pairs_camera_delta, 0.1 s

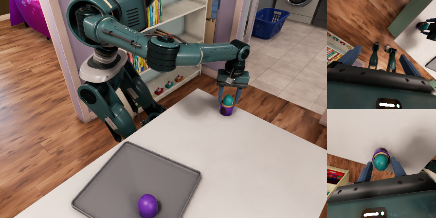R 256 -39 964, 1 77 64, -98 -11 14, 52. L 217 -408 1014, 2 77 64, -28 62 -73, 110. Base. Camera 660, -1 -77 -64

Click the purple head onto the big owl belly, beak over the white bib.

R: position x=-1 y=-13 z=-14 rotation rx=+0.0 ry=+0.1 rz=-0.1 grip=+24 | L: position x=+0 y=+0 z=+0 | base forward=+0 left=+0 turn_left=+0.0
